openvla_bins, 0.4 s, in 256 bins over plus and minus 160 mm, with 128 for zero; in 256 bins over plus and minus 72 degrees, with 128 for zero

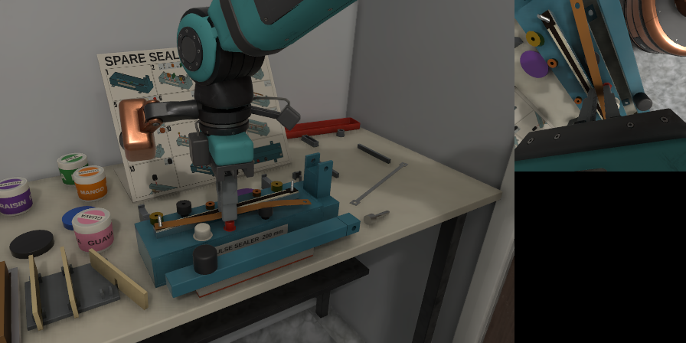R -43 51 573, 0 89 45, 30 43 -85, 14. Camera 379, 0 -89 -45

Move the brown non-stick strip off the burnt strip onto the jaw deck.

127 120 124 128 128 128 21
